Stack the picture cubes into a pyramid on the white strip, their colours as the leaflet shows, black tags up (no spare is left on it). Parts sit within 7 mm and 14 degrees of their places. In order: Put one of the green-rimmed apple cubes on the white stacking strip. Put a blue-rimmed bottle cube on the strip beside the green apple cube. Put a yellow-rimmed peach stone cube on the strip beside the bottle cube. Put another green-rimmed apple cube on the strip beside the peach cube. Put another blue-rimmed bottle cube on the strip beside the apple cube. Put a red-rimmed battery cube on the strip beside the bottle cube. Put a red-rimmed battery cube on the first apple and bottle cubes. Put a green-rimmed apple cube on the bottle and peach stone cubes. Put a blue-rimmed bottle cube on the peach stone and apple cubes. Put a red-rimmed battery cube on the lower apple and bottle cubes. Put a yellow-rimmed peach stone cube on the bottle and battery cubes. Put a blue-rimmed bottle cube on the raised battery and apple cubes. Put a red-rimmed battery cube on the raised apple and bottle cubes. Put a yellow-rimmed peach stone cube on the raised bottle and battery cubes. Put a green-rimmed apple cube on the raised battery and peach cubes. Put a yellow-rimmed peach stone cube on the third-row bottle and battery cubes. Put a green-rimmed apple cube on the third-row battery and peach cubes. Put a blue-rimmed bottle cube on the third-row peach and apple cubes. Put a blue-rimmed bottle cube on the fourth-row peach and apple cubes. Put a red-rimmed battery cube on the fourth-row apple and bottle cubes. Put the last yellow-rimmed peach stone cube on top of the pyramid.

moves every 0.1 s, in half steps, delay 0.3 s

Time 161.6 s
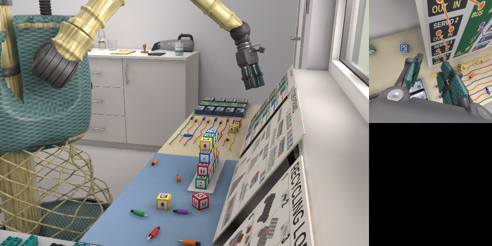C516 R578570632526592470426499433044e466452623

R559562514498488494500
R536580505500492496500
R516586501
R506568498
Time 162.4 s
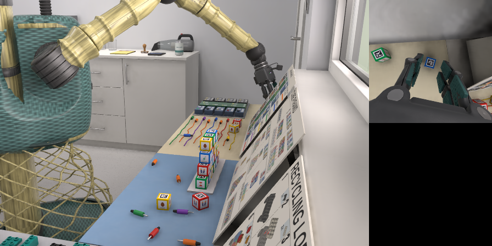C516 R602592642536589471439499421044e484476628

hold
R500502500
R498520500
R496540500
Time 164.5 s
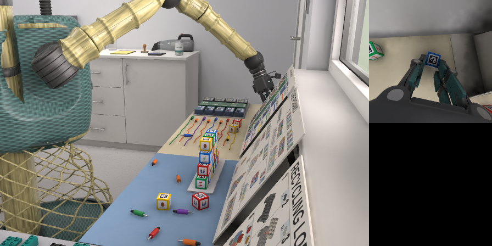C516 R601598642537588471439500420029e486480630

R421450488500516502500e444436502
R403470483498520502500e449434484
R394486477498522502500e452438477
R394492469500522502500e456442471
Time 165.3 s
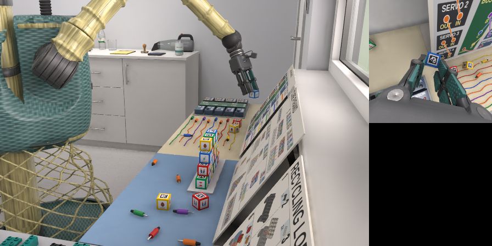C516 R567576633531588464423501436029e461449624

R458490393500522502500
R464488390498522502500
R466488392498522502500
R466490392498522500500
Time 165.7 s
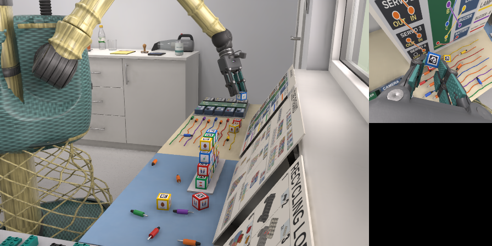C516 R555574616525588461415501448029e456443620

R466490390500522500500
R466488390500522500500
R466488390498522500500
R466488392498522502500e492488474
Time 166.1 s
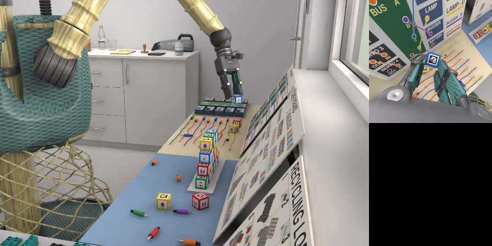C516 R548572593518588457408501462029e453437611

R466486394498522502500e493490480
R466488394498522500500e494490474
R466488392498522500500e497488464
R466488392498520500500e499490460
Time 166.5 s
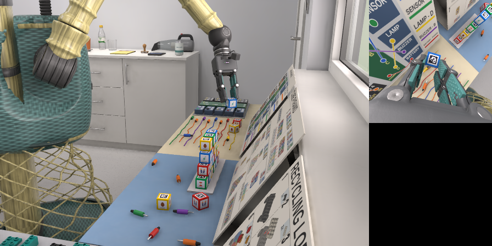C516 R540570569510589455403500478029e451433603

R466486394498520500500e499490458
R466488394498522500500e501492458
R466488394500522500500e503494456
R466488392500520500500e503496454
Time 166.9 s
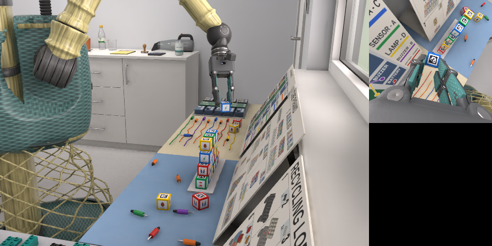C516 R533567545503588453400500494029e450430594

R466486392498520500500e503496452
R468486394498522500500
R469488400498520500500
R472494410498518500500
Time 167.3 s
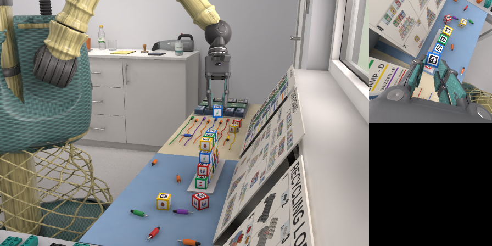C516 R525565521496589454400500510029e450428583

R482506439498512500500
R492516470498506500500
R497514490
hold
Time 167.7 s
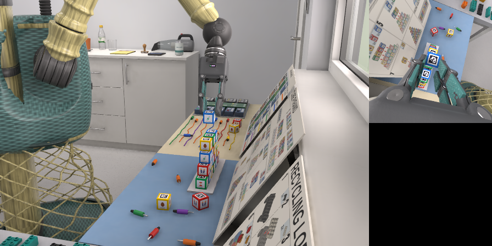C516 R519563500489589455403500524029e450428571

hold
R500498500
R500502500
R500514502
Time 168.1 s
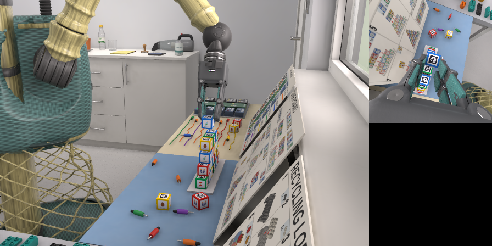C516 R518566498488588455403500526029e453429570

R502526506
R504530506
R502524502
R498516500
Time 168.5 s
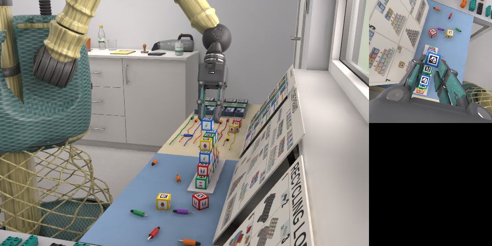C516 R518568498488588455403500526029e454430569

R498508500500498500515
hold
R500500502500500500500
hold
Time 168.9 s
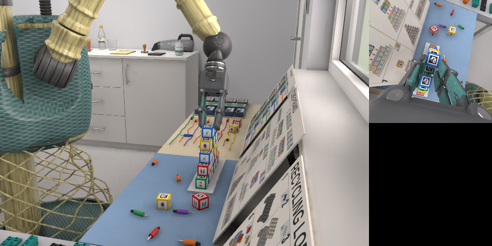C516 R519573498488588455403500526029e458432570

hold
R498500498
hold
hold
hold
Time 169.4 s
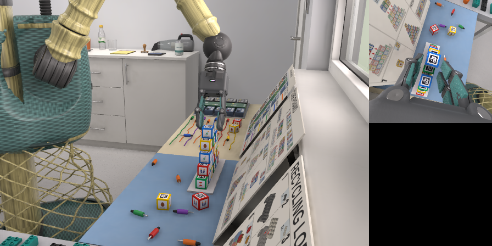C516 R519573498488588455403500525044e458433570

R500484502
R500466500
R498442494502504500500
R495432484504508498500
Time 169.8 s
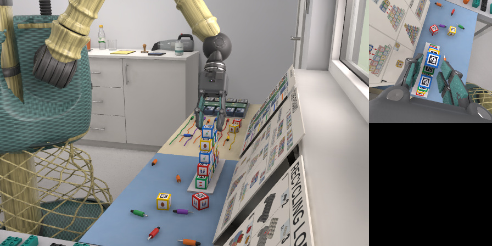C516 R518573498488588455403500525044e458432570

R494446466510516495500
R493474452516524495500
R492504440518528495500
R492524436518530493500
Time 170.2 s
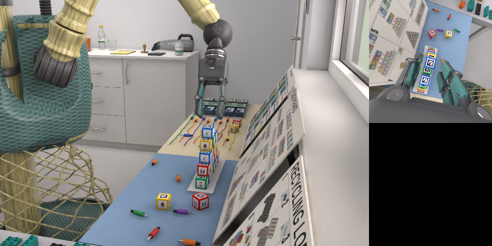C516 R518562496488589456404501528044e450428567

R490534437515530491500
R490538437515530489500
R490540437515530489500
R490540437515530489500e507526433
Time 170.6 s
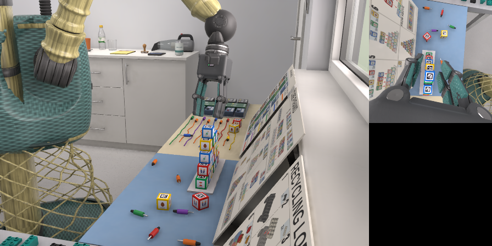C516 R516562482485595473413500550044e447429544

R490542439513530487500e514526449
R490544439511528485500e515528451
R490554437511528485500e516534445
R492568442511528485500e509540431
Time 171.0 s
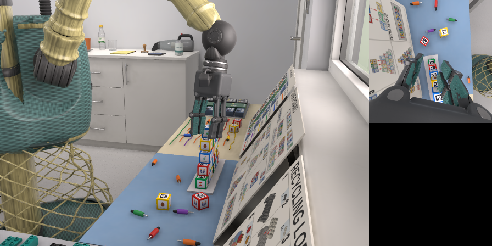C516 R514570470487598487425499566044e448434530

R495578454507522487500
R494578470503514492500
R497558486502506496500
R498534498500502498500
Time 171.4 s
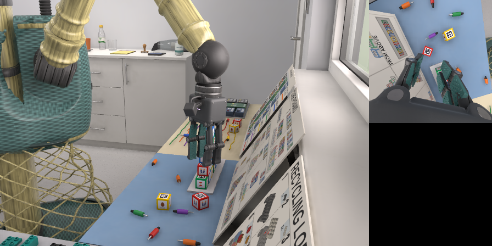C516 R512585455497600499444499583044e452444513

R498514502
hold
hold
R498496504
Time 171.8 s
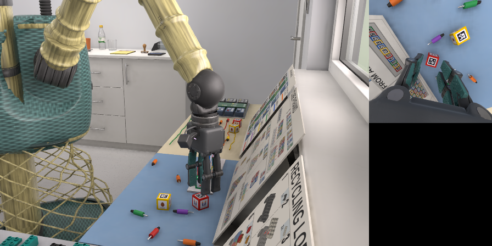C516 R512597452500600500448499585044e453449507

R500498504
hold
R500502500
hold
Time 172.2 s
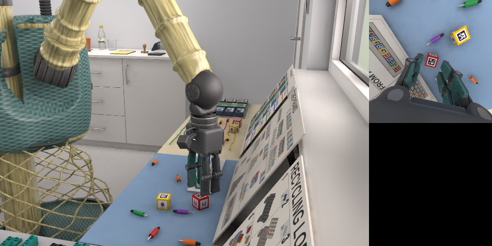C516 R512597452500600500447500585044e453449508

hold
R500514504500498500500
R502534504
R502538502500498500500
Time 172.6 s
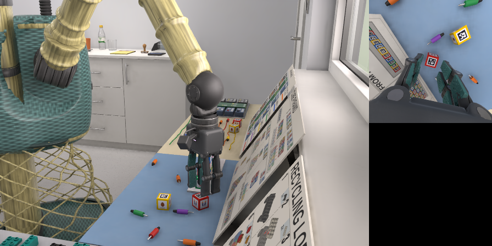C516 R512597452500600500447500585044e454449507

R498528500
R496512502
hold
hold
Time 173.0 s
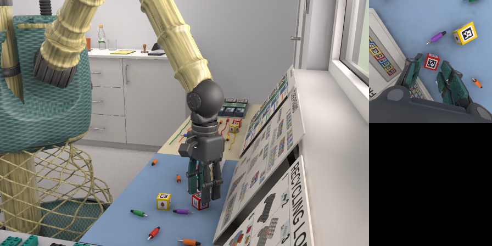C516 R512604453499600500446499584044e456453505

R498496502500500498477
hold
R500500498
hold
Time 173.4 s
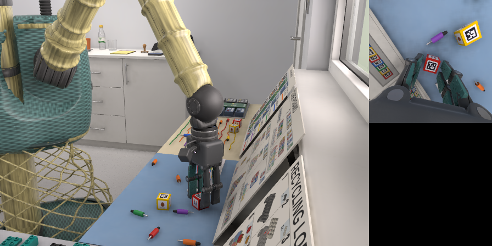C516 R512604453500600500446500584044e456453504

hold
hold
R500488500
R500468500
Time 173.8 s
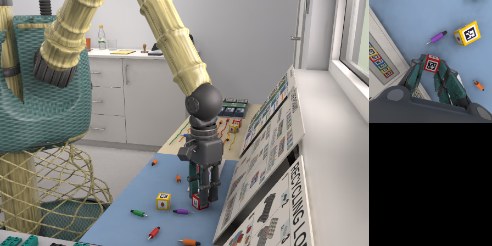C516 R512604453500600500446500584029e456453504

R498438502
R498412504
R499398508e484454555
R499398512500498502500e497456570
